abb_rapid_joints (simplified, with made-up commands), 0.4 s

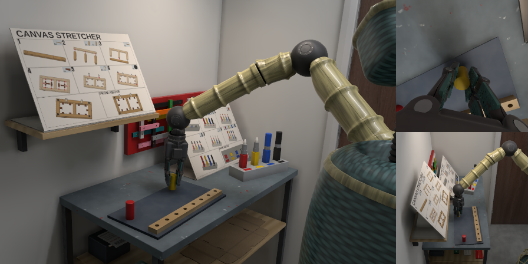R joints 131 15 34 90 -40 -55 68, 818 -75 856, 2 5 -100, -49 -87 -5, 24. Torso joints 467. Base. Camera -167 715 1368, 71 -65 -25, -66 -75 5
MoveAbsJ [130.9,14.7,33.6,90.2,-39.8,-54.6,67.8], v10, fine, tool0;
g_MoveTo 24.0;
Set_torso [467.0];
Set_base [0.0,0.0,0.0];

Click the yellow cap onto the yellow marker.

MoveAbsJ [134.8,20.0,33.3,90.8,-40.6,-60.0,61.3], v200, fine, tool0;
g_MoveTo 13.3;
Set_base [0.1,0.0,0.0];
